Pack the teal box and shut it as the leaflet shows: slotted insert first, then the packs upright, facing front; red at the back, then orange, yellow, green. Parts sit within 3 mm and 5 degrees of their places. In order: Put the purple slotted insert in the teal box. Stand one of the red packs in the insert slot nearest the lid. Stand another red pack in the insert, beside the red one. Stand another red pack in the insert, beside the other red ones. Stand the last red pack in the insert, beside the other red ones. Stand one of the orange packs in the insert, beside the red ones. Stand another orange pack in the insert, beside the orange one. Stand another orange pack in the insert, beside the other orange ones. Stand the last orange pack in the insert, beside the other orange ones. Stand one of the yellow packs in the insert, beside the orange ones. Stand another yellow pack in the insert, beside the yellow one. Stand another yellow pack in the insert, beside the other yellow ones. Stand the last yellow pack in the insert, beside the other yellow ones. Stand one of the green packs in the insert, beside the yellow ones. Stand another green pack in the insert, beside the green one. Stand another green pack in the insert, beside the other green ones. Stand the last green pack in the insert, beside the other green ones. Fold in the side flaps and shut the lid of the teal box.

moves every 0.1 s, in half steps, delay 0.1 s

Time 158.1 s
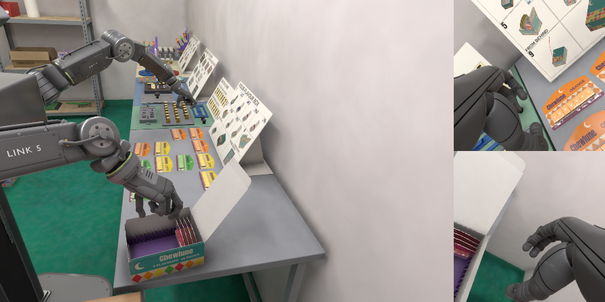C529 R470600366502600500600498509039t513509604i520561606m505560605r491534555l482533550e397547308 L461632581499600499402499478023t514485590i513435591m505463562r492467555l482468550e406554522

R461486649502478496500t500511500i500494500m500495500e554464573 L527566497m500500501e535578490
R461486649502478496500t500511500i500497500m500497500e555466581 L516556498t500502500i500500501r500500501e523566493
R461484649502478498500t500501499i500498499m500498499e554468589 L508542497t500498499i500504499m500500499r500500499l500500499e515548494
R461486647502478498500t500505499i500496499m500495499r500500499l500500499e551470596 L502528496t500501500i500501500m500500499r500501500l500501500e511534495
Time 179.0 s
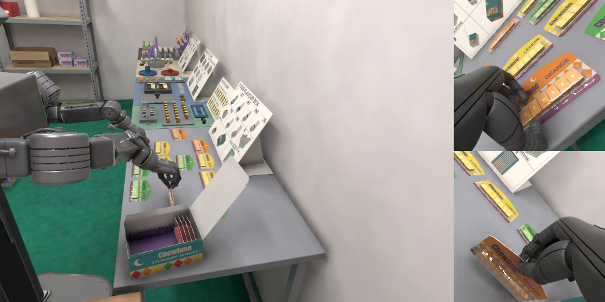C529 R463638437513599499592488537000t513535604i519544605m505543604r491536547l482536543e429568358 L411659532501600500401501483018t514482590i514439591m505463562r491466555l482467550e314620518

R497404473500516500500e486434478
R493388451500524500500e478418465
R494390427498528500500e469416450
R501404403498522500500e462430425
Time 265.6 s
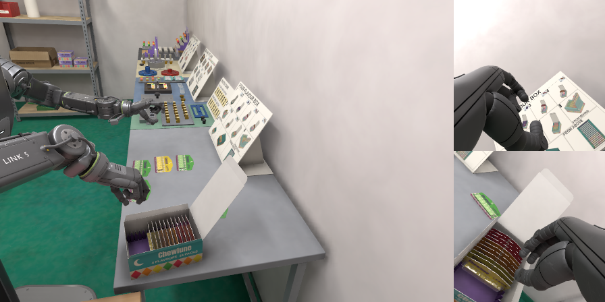C529 R451608380509599506593490536014t513526605i520553606m505553605r492534555l482533549e401552298 L445607499581558504442581497019t514482591i514439591m506463562r492466555l482467550e325600521

R494466624498496502500e567468602 L491566509489464543500
R495462634498494502500e563464618 L491568511488462553500
R492458640498492502500e555464623 L489566511485468559500
R492458640498492500500e544470626 L489566511483476562500
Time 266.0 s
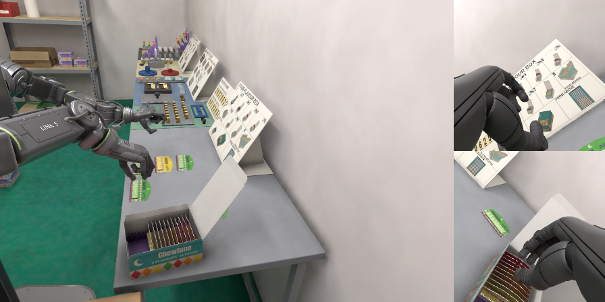C529 R451602400508600505592491538013t513526605i520552606m505552605r492534555l482533549e412547315 L444619501564575514428566479019t514482591i514439591m506463562r492466555l482467550e331594525

R490458638500492500500e534476629 L489568509481488564500
R492460638500492500500e524480629 L493572509481500564500
R493462632500494502500 L495574509483512562500
R492464622500494500500 L497570506484518555500
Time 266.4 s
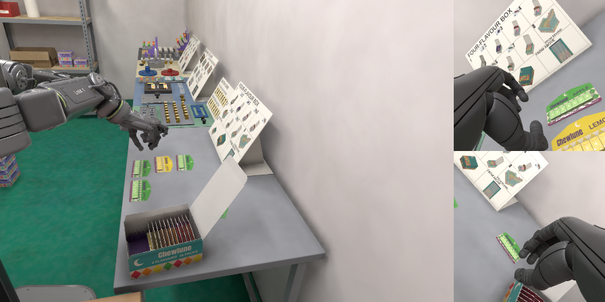C529 R450595426507600503590493543013t513526605i520552606m505552605r492534555l482533549e419542338 L441634503529595509411530466019t514482591i514439591m506463562r492466555l482467550e341589528

R493470594500496500500 L498560502489516541500
R495478564 L498546498493512525500
R496488532 L496526496
hold
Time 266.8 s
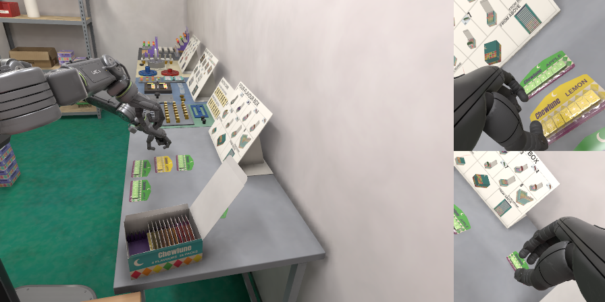C529 R449590445505600502589494545013t513526605i520552606m505552605r492534555l482533549e419541358 L440646504501600500404501474019t514482591i514439591m506463562r492466555l482467550e348592526

hold
L498498498500500500500
hold
hold
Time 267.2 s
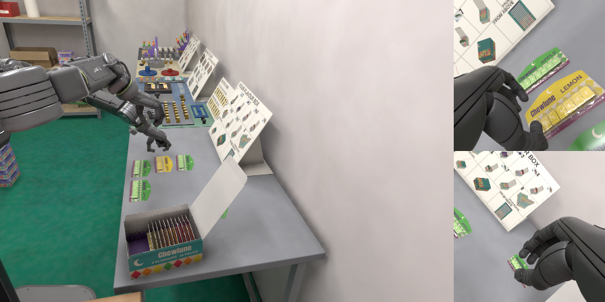C529 R449589446506600503589494545013t513526605i520552606m505552605r492534555l482533549e419541358 L440647504500600500403500474019t514482591i514439591m506463562r492466555l482467550e347592526

hold
hold
R498498496
R499498494
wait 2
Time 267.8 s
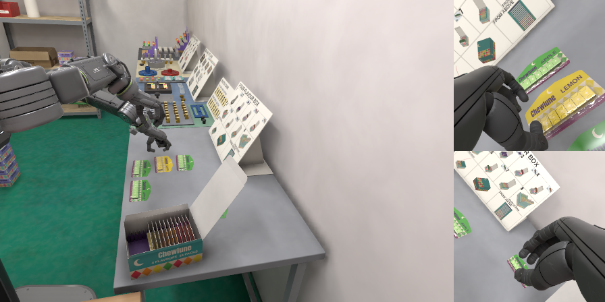C529 R449589446506600503589493545013t513526605i520552606m505552605r492534555l482533549e419541358 L440647504500600500403500474019t514482591i514439591m506463562r492466555l482467550e348592526

R498498498
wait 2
L498510498
L496522500
L496534500
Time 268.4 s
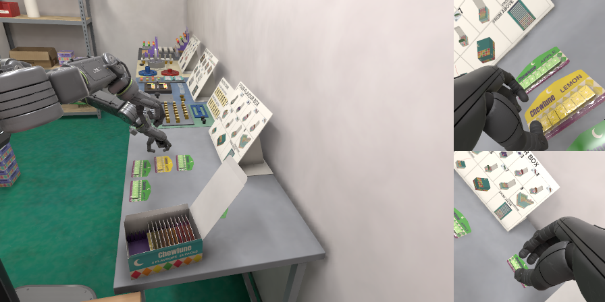C529 R449589446506600503589493545013t513526605i520552606m505552605r492534555l482533549e419541358 L440648504500600500403500474019t514482591i514439591m506463562r492466555l482467550e348592526

L496536500
L498536498
L498534498
L498528498
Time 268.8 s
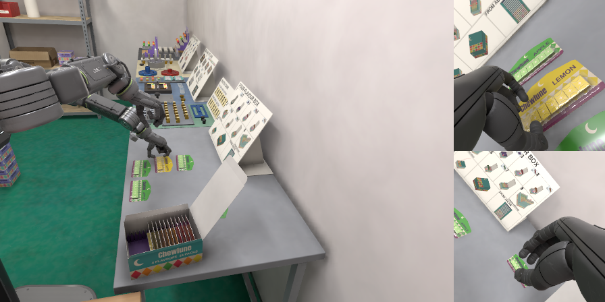C529 R449589446506600503589493545013t513526605i520552606m505552605r492534555l482533549e419541358 L440655504500600500403500474019t514482591i514439591m506463562r492466555l482467550e347596525

L498522498t500497499i500503500
L498514498t500495499i500505500
L498508500t500495500
Li500505500
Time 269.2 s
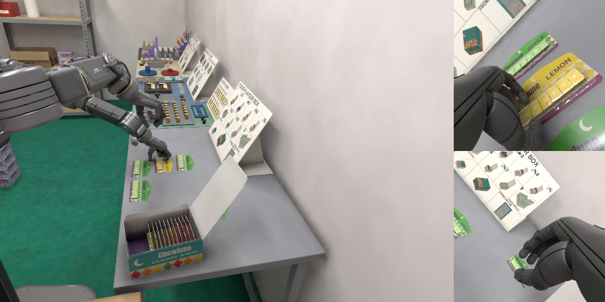C529 R449589446506600503589493545013t513526605i520552606m505552605r492534555l482533549e419541358 L440659504500600500403500474013t514479590i514443591m506463562r492466555l482467550e347598523

Lt500503500i501504500
Li501504501
L498502498i500504501
Li500504501
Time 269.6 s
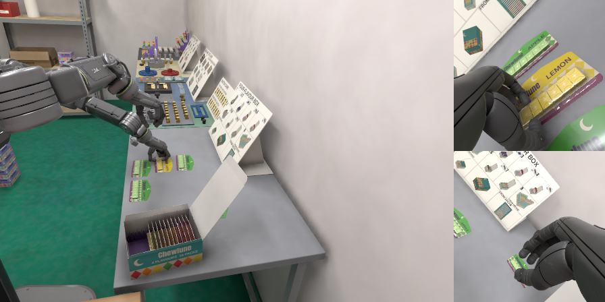C529 R449589446506600503589493545013t513526605i520552606m505552605r492534555l482533549e419541358 L440659504500600500403500474012t514480590i515448591m506463562r492466555l482467550e347599523

Li500502501
Lt500497499i500501499
Lt500493499i501503498m500500498r500500498l500500498
Lt500491498i501506497m500500497
